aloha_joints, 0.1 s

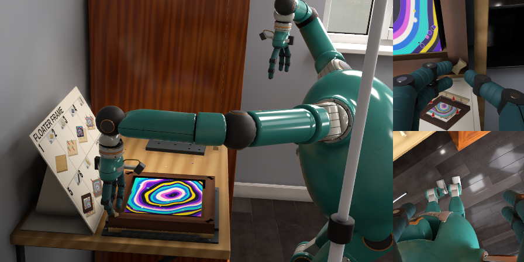R joints 147 83 -69 129 -41 101 5, 281 -177 283, 0 0 -100, -17 -99 0, 113, tips 0 -65 145, 12 64 147, -12 65 146. L joints 96 87 -72 49 -78 91 85, 535 602 76, 2 -4 -100, -16 99 -4, 14, tips 0 16 145, 12 -15 147, -12 -15 146. Torso joints 400. Base. Camera -13 1618 736, 29 -89 -36, -94 -33 5
[1.670, 1.514, -1.256, 0.860, -1.359, 1.581, 1.482, 0.11, 0.000, 0.016, 0.145, 0.012, -0.015, 0.147, -0.012, -0.015, 0.146, 2.557, 1.450, -1.206, 2.254, -0.724, 1.768, 0.090, 0.89, 0.000, -0.065, 0.145, 0.012, 0.064, 0.147, -0.012, 0.065, 0.146, 0.400, 0.000, 0.000, 0.000]

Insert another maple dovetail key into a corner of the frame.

[1.675, 1.513, -1.255, 0.858, -1.362, 1.586, 1.481, 0.11, 0.000, 0.016, 0.146, 0.012, -0.016, 0.146, -0.012, -0.015, 0.147, 2.557, 1.450, -1.206, 2.255, -0.724, 1.768, 0.090, 0.89, 0.000, -0.065, 0.145, 0.012, 0.064, 0.147, -0.012, 0.065, 0.146, 0.400, 0.000, 0.000, 0.000]
